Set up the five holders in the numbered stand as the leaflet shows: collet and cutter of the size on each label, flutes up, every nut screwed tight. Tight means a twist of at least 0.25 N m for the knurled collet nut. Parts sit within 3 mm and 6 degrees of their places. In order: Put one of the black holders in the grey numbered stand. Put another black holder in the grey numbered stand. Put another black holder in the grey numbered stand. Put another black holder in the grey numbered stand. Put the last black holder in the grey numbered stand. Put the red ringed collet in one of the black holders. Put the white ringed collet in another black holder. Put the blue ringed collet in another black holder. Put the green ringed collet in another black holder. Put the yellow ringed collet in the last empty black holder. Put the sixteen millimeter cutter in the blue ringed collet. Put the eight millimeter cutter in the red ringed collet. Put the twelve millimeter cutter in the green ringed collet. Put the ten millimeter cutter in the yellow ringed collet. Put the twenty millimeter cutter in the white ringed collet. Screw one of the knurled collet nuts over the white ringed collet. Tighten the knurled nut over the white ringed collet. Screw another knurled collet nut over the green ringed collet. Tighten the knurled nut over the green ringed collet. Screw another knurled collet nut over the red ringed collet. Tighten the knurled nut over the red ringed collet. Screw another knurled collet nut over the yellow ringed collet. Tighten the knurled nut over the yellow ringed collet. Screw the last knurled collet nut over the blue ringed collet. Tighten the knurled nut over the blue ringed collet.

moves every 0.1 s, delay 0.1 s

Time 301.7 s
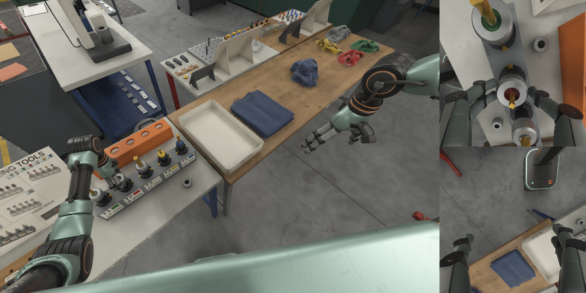C555 R584612332500600500401500484126t500425646i512574647m488574647e626517274 L395675332500600499460501592050t500534645i512467646m488468646e414619254

L499499498501484500500
L499499499500469500500
L499500499500456500500
L499500498500447500500
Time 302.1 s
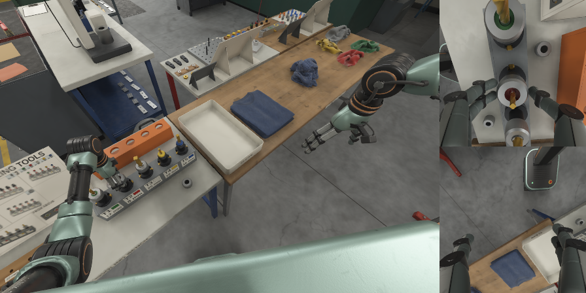C555 R584612332500600500401500484126t500425646i512574647m488574647e626517274 L394675332500600500441500581051t500535645i512467646m488467646e413619254

L499499498500444500500
L500499498500443500500
L500499498500442500500
L500499498500443500500
